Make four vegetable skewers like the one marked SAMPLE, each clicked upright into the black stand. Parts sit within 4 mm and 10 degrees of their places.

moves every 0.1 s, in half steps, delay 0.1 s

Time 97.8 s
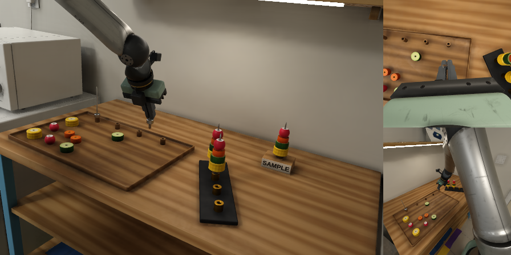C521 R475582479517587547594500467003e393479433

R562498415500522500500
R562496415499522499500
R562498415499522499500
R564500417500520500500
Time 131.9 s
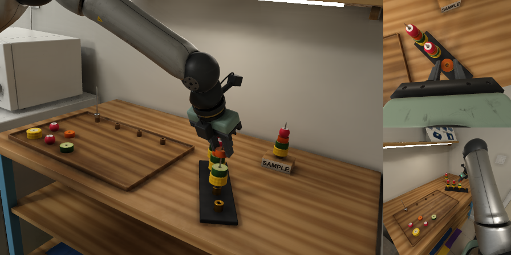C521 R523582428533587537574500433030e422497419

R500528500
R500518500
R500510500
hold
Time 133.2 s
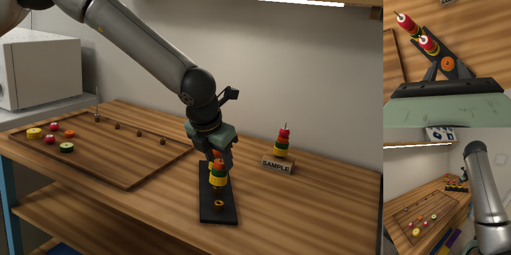C521 R522589426533587537574500433047e423498418

R431478501500496500500
R415484520500488500500
R405494535500478500500
R402500547499472501500
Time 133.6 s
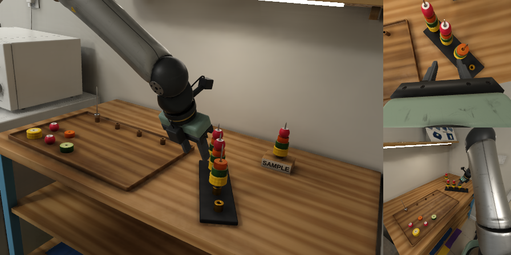C521 R505585428531586539578500438047e413487418

R402502549499470501500
R404502551500468500500
R404502551501466501500
R404502551500466503500
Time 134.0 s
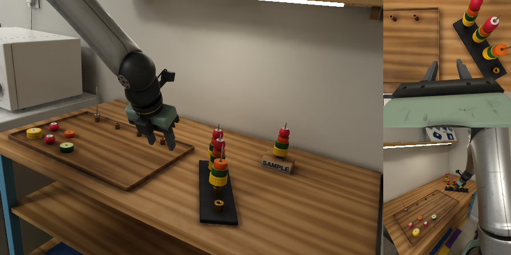C521 R484586439522586545590499457047e402479417

R404504551499464501500
R402504549500462500500
R402502549501462501500
R404502551500462503500
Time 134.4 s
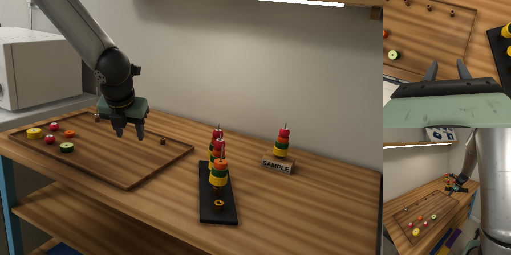C521 R462586450509587549599499484047e393474416

R404502551499464501500
R404502548500464500500
R404502548501464501500
R402502549500466503500
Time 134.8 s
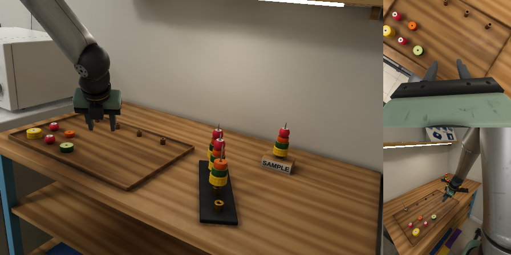C521 R441587461494587550599500512047e385470416

R404504548499468501500
R404502548500468500500
R405502549500472500500
R405506549500476500500
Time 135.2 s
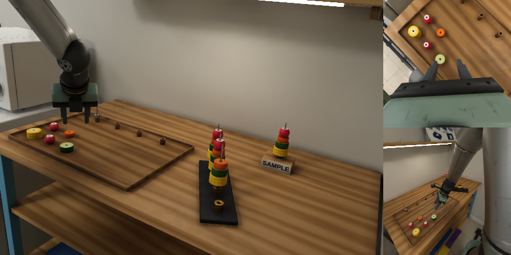C521 R419587472482587546593500536047e378468417

R407512548501480501500
R419524541
R435536531
R459542521500500500500
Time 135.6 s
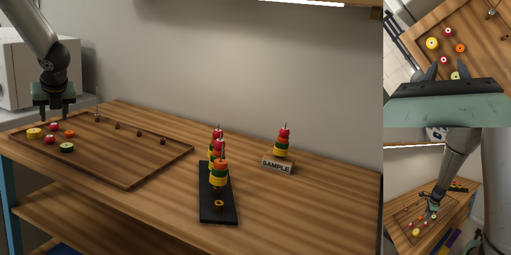C521 R400591482477587544589500546047e374467419

R482540510
R494530503
R499518501
R500508500
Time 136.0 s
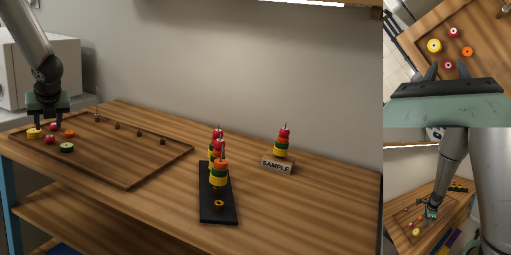C521 R396599484477587544589500546047e378470424

R500502500
hold
hold
R501520501
R501538501
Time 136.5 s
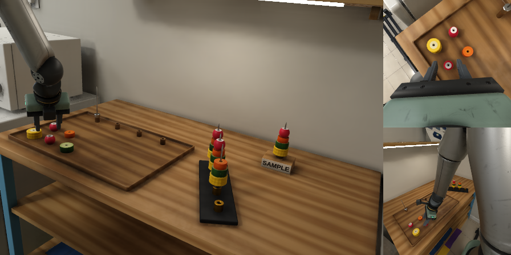C521 R396600484477587544589500546047e378470425

R501544501
R501538499
R501524499
R500512500500500500460
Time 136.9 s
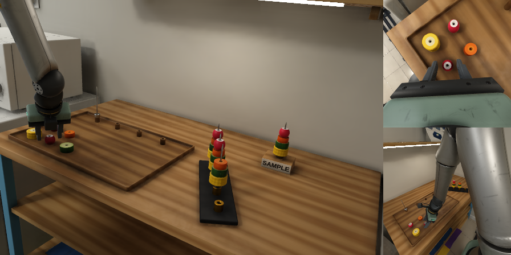C521 R396608484477587544589500546047e385475431

R499506499500500500460
R500504500500500500470
hold
hold
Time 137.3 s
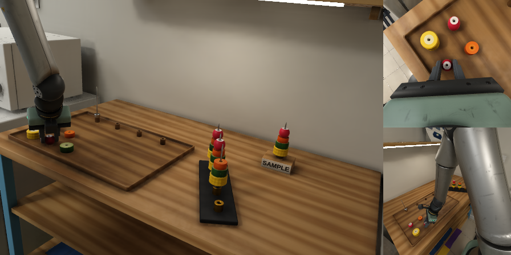C521 R396610484477586545589500546027e387476432

R500488500
R504470499
R516452493
R534442486
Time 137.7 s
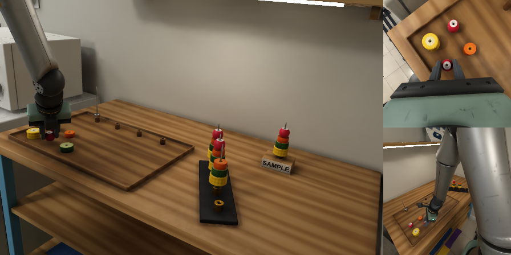C521 R397607484477587544589500546027e384474430

R557444475500508500500
R576454466500518500500
R589464462500524500500
R593472461499528501500
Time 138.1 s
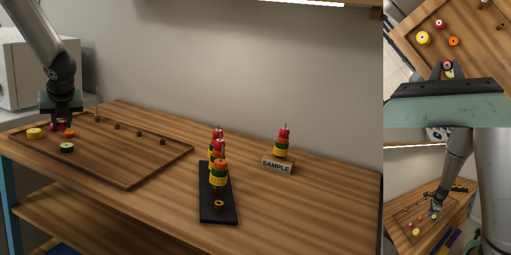C521 R411594478481587546592500538027e379470422

R595476459500530500500
R595478459500530500500
R593478458500532500500
R595478459499534499500
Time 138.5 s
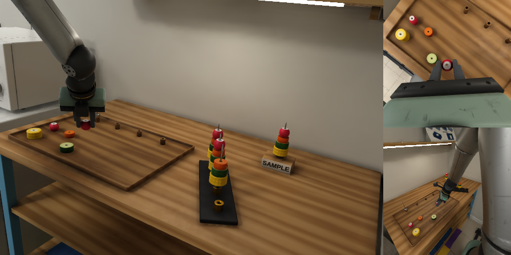C521 R432589468491587549599501516027e381469418

R595476459499536499500
R595476459500536500500
R593478458501536499500
R593478458501536499500
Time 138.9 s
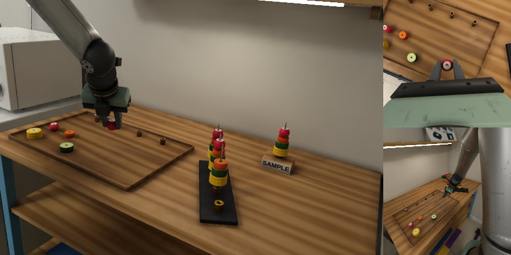C521 R453583459505587550599501489027e385470417

R595476459499536499500
R595476459499536499500
R593478461500534500500
R593478458500534500500
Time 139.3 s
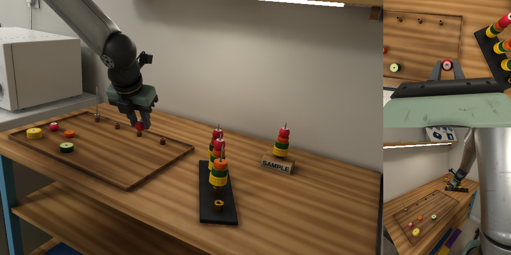C521 R471579451517587547594500465027e390472417

R595480456499532499500
R595480456500530497500
R596484458501528499500
R595488459500524500500
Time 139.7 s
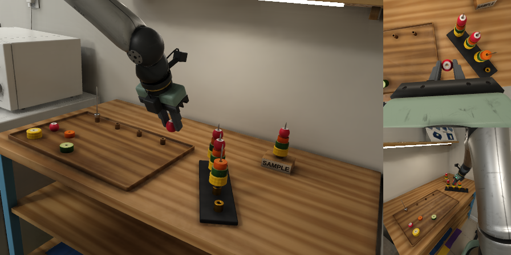C521 R495574440529587541581500441027e398477419

R595492459499516499500
R593494458500508497500
R579498463501504499500
R561500473
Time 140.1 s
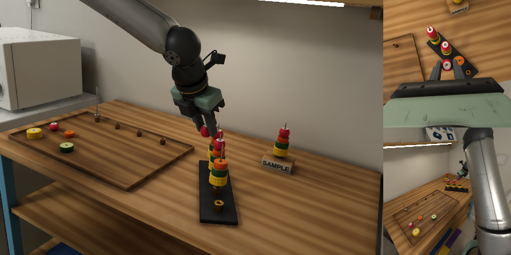C521 R516572431533587537574500433027e411486420

R540502483
R523502489
hold
hold
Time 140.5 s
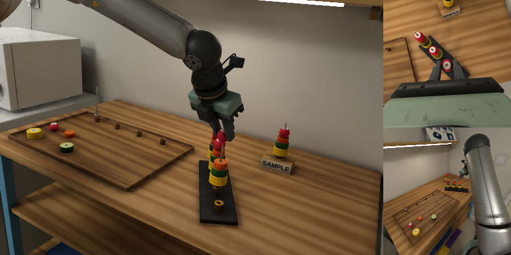C521 R523572428533587537574500433027e419493418

R500500500
hold
R500502500
R500506500
R500512500
R500520500
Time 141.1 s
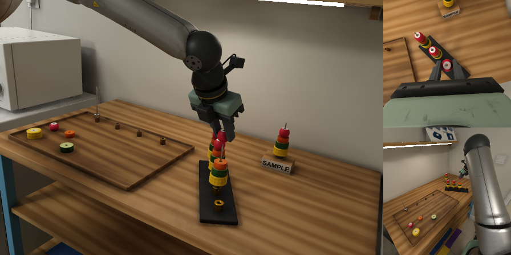C521 R523573428533587537574500433027e419493418

R500528500
R501536499
R500542500
R500538500
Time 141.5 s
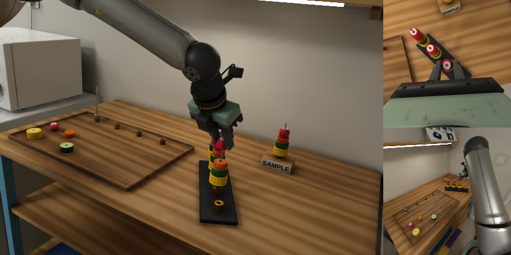C521 R523578428533587537574500433027e421495418

R500530500
R500520500
R500510500
hold
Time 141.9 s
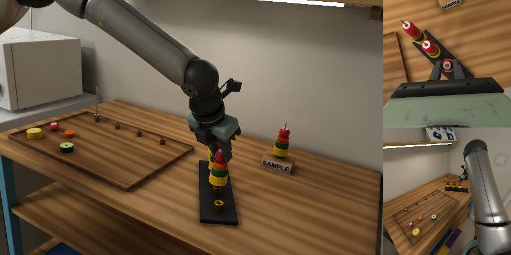C521 R523586428533587537574500433027e423497418

R500502500
hold
hold
R500502500500500500518
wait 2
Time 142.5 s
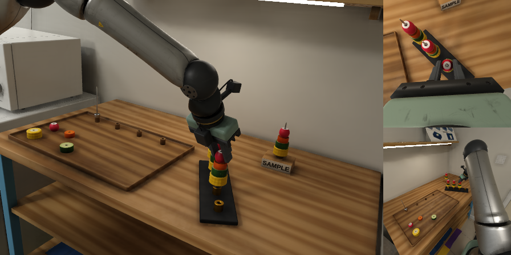C521 R523586428534586537574500433027e423497418

hold
R494496494
R483490483
R466484474
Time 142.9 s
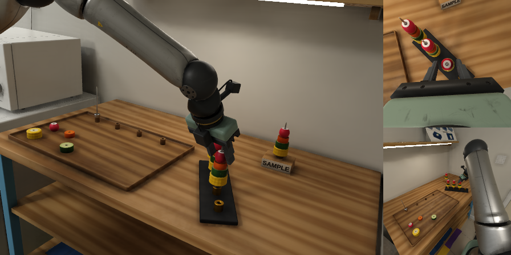C521 R522586427533587537574500433045e422497418

R445480473
R426480489500496500500
R414484513499492501500
R411490538499488501500
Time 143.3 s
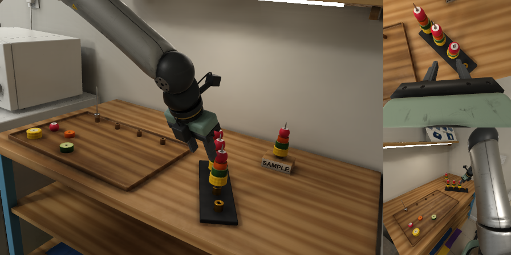C521 R509582423533586538575500434045e414488415

R415496554500484500500
R419502561500482500500
R422504564499480501500
R422502566499480501500
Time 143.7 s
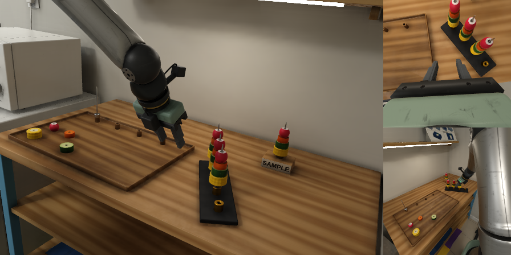C521 R490581435529586541583499444045e402478416

R424502565501478501500
R425502566501476501500
R426504568499476501500
R426504571499476501500
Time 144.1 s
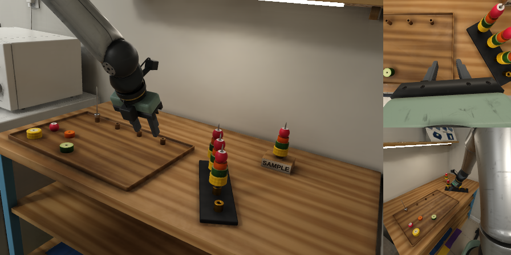C521 R476582448522586545590500457045e393474417

R428502572501476501500
R432502573501476501500
R432504576500476500500
R435502579500476500500
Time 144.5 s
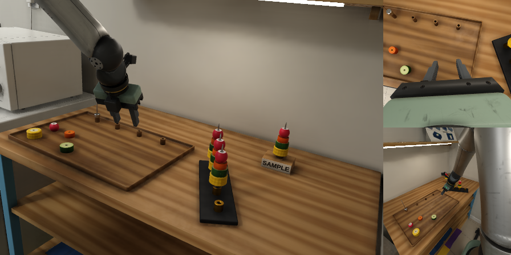C521 R458582466512587548597500476045e386471419

R438502576500476500500
R440502579500476500488
R440504582500478500500
R442504583501480501500
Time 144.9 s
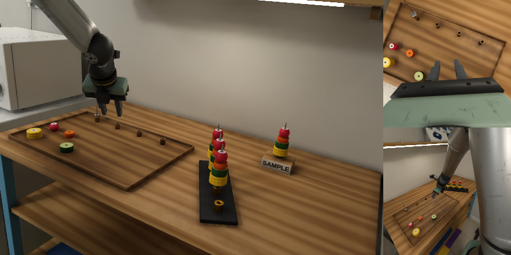C521 R444583483503587550600500494033e383471422

R442504583501480501500
R448504583500480500500
R450508586500482500500
R453514586500486500500
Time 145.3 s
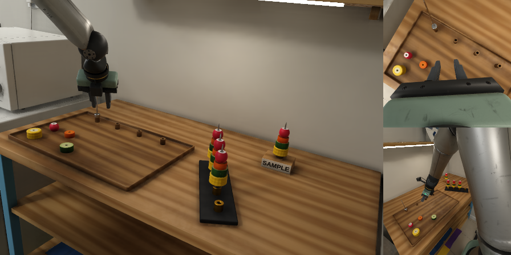C521 R432584502495587549600500510033e382473429

R456520586500490500500
R463524585500494500500
R472528576
R480526562
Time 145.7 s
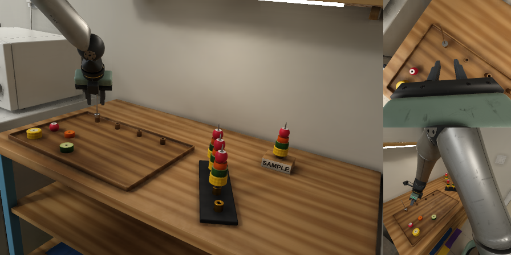C521 R423589521492587549599500516033e382478440

R486520545
R493514530
R497510517
R500506508
